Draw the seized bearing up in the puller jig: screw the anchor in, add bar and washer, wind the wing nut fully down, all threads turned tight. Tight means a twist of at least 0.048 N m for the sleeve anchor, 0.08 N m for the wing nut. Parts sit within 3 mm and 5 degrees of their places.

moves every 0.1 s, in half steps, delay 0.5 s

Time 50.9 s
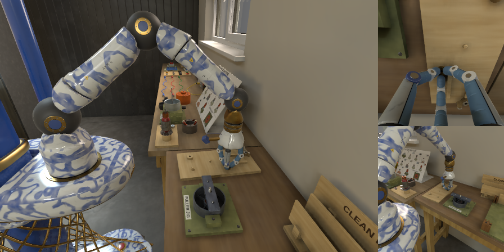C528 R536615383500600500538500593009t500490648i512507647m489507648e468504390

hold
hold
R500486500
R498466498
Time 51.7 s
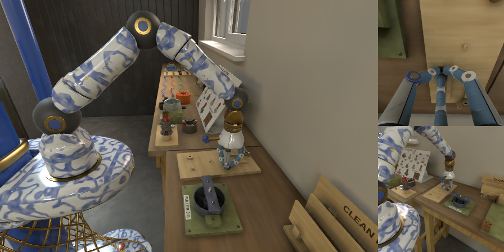C528 R535615384500600500538500593008t500490647i511506647m489506647e468504389

Rt500503501i498498501m502499501e497498506
Ri496497500m504497500
Rt500504498i496497498m504497498
Rt500506497i494496497m506496497
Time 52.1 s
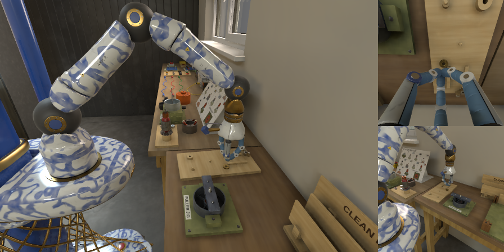C528 R534602381501600500541499591000t500493645i507504645m492504645e462497387

R500504502
R503514510500498500500t500499498i500500498m500500498
R504526517498496500500t500490499i508504499m493504499
R508540521498494502500t500486499i512506499m489507499
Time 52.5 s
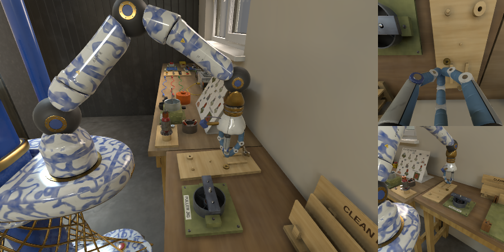C528 R533599380500600500543500590000t500493648i507504648m493504648e461496388

R508550521498494502500i511506500
R504552515498494502500m493504501
R501548508498496500500
R502536504
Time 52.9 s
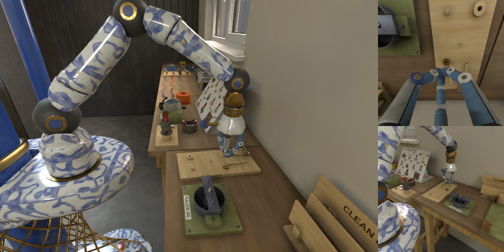C528 R534601381500600500542500591001t500492647i507504647m492504647e462498389

R500524500
R500510498
hold
R500500500
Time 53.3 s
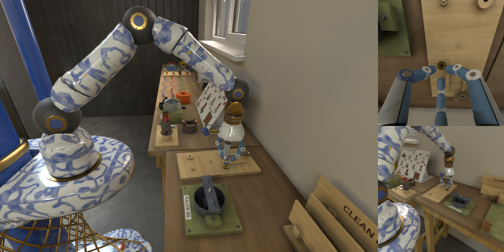C528 R535612385499600498538502593026t500479646i518510646m482510646e467504391

hold
Rt500503500i497498500m504498500
Rt500504500i496498500m505497500
Rt500504500
